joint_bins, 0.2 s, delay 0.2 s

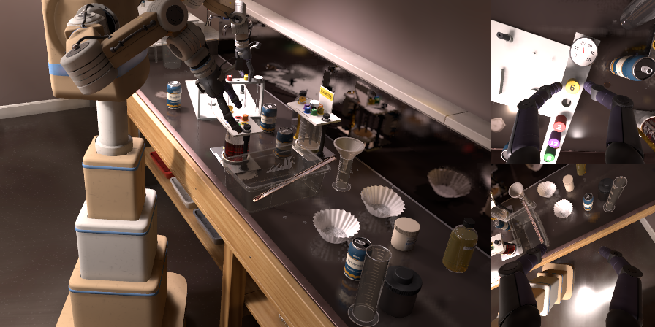R joints 100 80 -69 117 -84 3 -139, 415 -420 487, 54 17 -82, 3 -98 -18, 84, tips 0 -51 146, 0 50 146. L joints 81 47 -125 37 -46 21 -142, 458 607 195, 18 11 -98, 54 -84 1, 34, tips 0 25 146, 0 -25 147. Torso joints 749. Base. Camera 395 -1637 1059, 3 86 -50, 100 0 7

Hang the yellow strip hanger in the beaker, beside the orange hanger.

128 128 128 128 128 128 128 171 128 128 128 128 128 128 128 128 128 128 128 128 128 57 128 124 128 128 132 128 128 128 128 128
